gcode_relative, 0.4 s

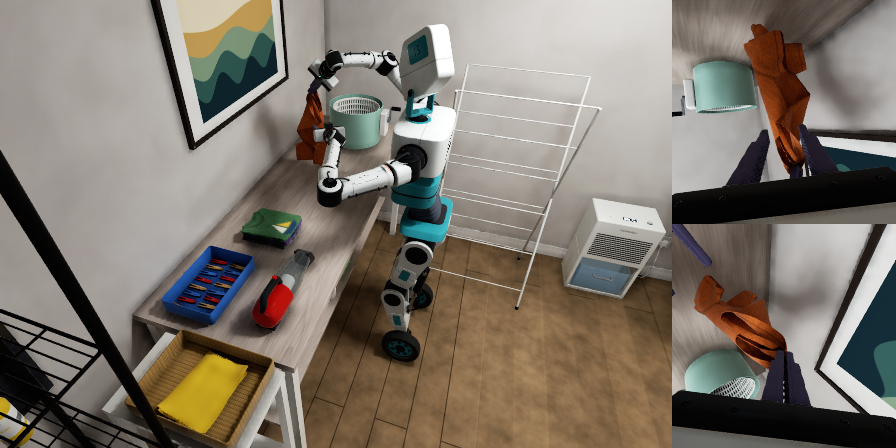R 586 -132 453, 60 -42 -68, 75 -1 66, 3. L 496 -27 333, 56 -79 -24, 82 58 0, 50. Base. Camera -153 1513 1111, 28 -73 -62, -94 -35 0

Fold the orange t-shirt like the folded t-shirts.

T1 G91 G1 X0.0 Y0.0 Z0.0 A0.0 B0.0 C0.0 S1.2
T2 G91 G1 X1.9 Y-10.9 Z0.0 A1.8 B1.4 C3.7 S54.9
